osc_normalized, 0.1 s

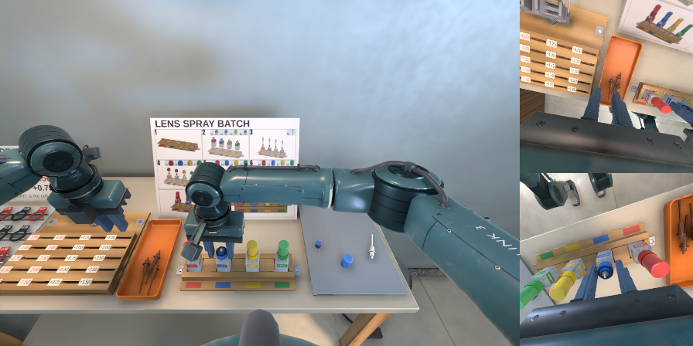R 399 89 886, -1 0 -100, 6 100 0, 33. L 417 308 962, 11 0 -99, 2 -100 0, 20. Base. Head 0 40. Camera 114 0 1363, 76 0 -64, 0 -100 0

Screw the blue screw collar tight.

[0.000, 0.000, 0.000, 0.000, 0.000, 0.004, 0.71, 0.000, 0.000, 0.000, 0.000, 0.000, 0.000, 0.63, 0.000, 0.000, 0.000, 0.000, 0.000]
